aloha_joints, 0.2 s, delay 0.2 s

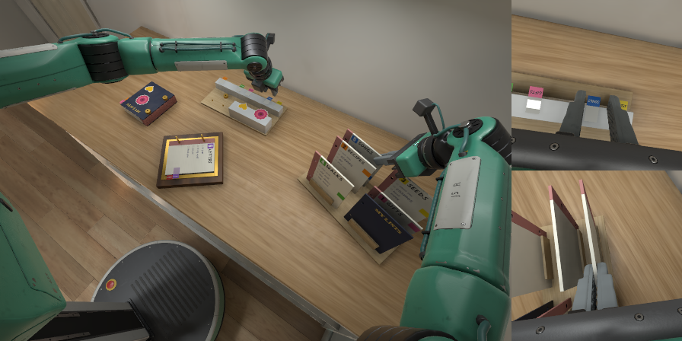R joints 79 39 -83 51 -67 75 -75, 774 -329 147, 8 50 -86, 99 -15 0, 3. L joints 70 11 -74 55 47 -73 57, 822 88 75, 41 7 -91, 19 -98 1, 27. Torso joints 663. Base. Camera 344 -337 659, 33 36 -87, 70 -71 -3
[1.217, 0.192, -1.296, 0.960, 0.822, -1.269, 0.986, 0.25, 1.386, 0.683, -1.453, 0.890, -1.166, 1.310, -1.312, 0.03, 0.663, 0.000, 0.000, 0.000]

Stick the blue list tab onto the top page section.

[1.212, 0.187, -1.300, 0.952, 0.813, -1.260, 0.987, 0.25, 1.385, 0.683, -1.453, 0.889, -1.166, 1.309, -1.313, 0.00, 0.663, 0.000, 0.000, 0.000]
